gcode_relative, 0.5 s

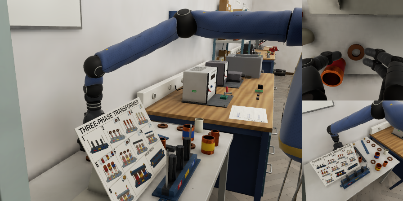R 871 163 49, 0 0 -100, -14 99 0, 57, tips 0 -41 166, 15 39 167, -15 39 167. Base. Camera 64 910 551, 55 -79 -26, -82 -57 1

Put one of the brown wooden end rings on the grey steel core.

G91 G1 X4.2 Y10.2 Z-28.6 A-0.1 B-0.3 C-5.9 S56.5
